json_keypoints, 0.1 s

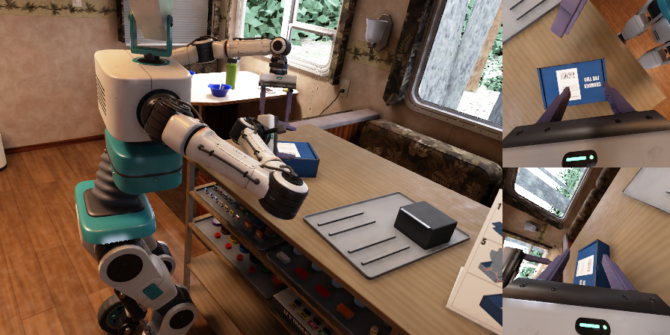R 498 -112 166, 88 31 -35, -18 -47 -87, 80. L 521 46 183, -9 -23 -97, -93 36 0, 80. Base. Camera -179 -1020 628, 45 77 -45, 88 -46 11
{"right": {"points": [391.8, -149.6, 208.1, 506.7, -88.7, 209.3, 488.7, -135.5, 122.5]}, "left": {"points": [532.3, 73.4, 299.0, 474.8, 64.2, 182.9, 567.6, 28.3, 182.4]}, "base": [0.0, 0.0, 0.000]}

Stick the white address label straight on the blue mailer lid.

{"done": true}
